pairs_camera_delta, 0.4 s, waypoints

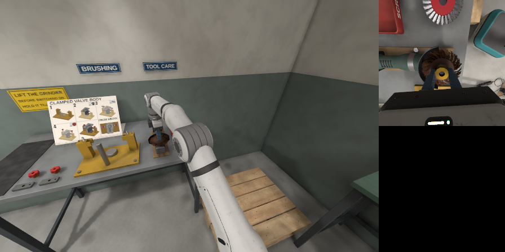R -181 60 750, 1 86 52, 39 47 -79, 31. Base. Camera 1367, 0 -85 -52

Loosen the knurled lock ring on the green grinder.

position x=+0 y=+0 z=+0 rotation rx=-0.6 ry=-48.0 rz=-29.0 grip=-31
